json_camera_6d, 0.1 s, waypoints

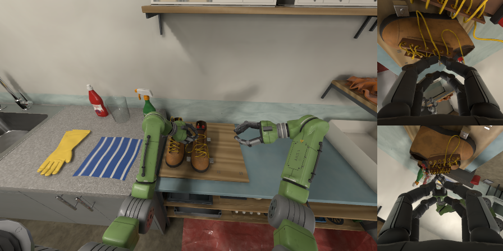R 222 42 636, -85 14 51, -6 94 -34, 14, tips 18 -15 147, 18 15 147, -18 15 147, -18 -15 147. L 23 50 727, 61 22 76, -12 -92 37, 0, tips 19 7 146, 18 -10 147, -18 -5 147, -18 6 147. Base. Camera 723, 1 -74 -67
{"right": {"position": [0.222, 0.042, 0.636], "rotation": [0.527, 0.318, 0.788, -0.055, 0.938, -0.341], "gripper": 0.014, "thumb": [0.018, -0.015, 0.147], "index": [0.018, 0.015, 0.147], "middle": [-0.018, 0.015, 0.147], "ring": [-0.018, -0.015, 0.147]}, "left": {"position": [0.023, 0.050, 0.727], "rotation": [-0.783, 0.317, 0.536, -0.121, -0.922, 0.368], "gripper": 0.000, "thumb": [0.019, 0.007, 0.146], "index": [0.018, -0.010, 0.147], "middle": [-0.018, -0.005, 0.147], "ring": [-0.018, 0.006, 0.147]}, "base": [0.000, 0.000, 0.000]}

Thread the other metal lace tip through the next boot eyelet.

{"right": {"position": [0.237, 0.053, 0.644], "rotation": [0.600, 0.206, 0.773, -0.014, 0.969, -0.248], "gripper": 0.014, "thumb": [0.018, -0.016, 0.147], "index": [0.018, 0.015, 0.147], "middle": [-0.018, 0.016, 0.147], "ring": [-0.018, -0.016, 0.147]}, "left": {"position": [0.039, 0.061, 0.737], "rotation": [-0.855, 0.203, 0.476, -0.073, -0.958, 0.277], "gripper": 0.000, "thumb": [0.019, -0.003, 0.142], "index": [0.018, 0.004, 0.141], "middle": [-0.018, 0.010, 0.140], "ring": [-0.018, -0.009, 0.139]}, "base": [-0.001, -0.001, 0.000]}
